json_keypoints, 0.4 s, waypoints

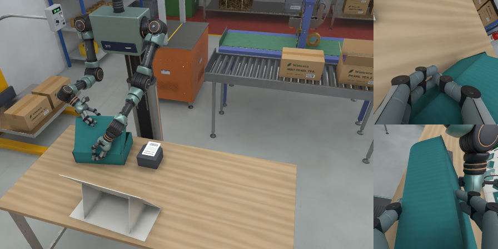R 464 -39 212, 8 76 -64, 96 12 26, 81, tips 0 -56 144, 12 38 145, -12 46 144. L 623 2 74, 33 -55 -76, -42 -81 41, 0, tips 0 2 144, 12 -5 147, -12 -5 147. Base. Camera 1692 905 1297, -75 -24 -62, -28 96 -4
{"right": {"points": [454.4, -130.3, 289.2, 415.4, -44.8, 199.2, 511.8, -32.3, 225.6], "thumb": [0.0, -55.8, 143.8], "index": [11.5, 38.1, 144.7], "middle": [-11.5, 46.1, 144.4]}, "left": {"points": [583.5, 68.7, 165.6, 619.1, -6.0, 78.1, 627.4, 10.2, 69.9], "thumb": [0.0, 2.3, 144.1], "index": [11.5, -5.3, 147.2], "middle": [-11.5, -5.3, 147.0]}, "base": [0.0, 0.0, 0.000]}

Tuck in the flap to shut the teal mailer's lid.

{"right": {"points": [470.3, -127.3, 292.3, 416.4, -44.5, 205.3, 522.5, -30.3, 220.2], "thumb": [0.0, -60.0, 143.9], "index": [11.5, 42.6, 145.6], "middle": [-11.5, 50.5, 145.1]}, "left": {"points": [579.1, 68.1, 155.5, 612.6, -6.9, 67.4, 621.0, 9.2, 59.2], "thumb": [0.0, 4.5, 144.7], "index": [11.5, -2.4, 145.7], "middle": [-11.5, -2.4, 145.6]}}
